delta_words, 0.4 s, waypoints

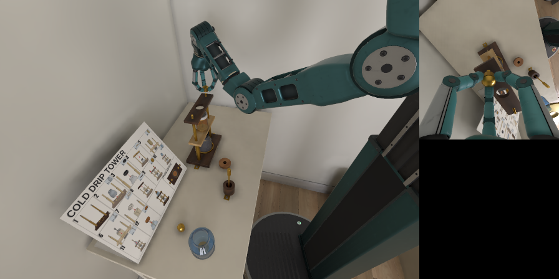R -49 434 772, 1 100 0, 19 0 -98, 21, tips 0 -20 152, 17 10 153, -14 8 152. Base. Camera 1474, -5 70 71, 100 7 0

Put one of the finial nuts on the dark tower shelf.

R down 5 near 1 tipleft 1 close 15t500511495i487489492m511494494 B500500500
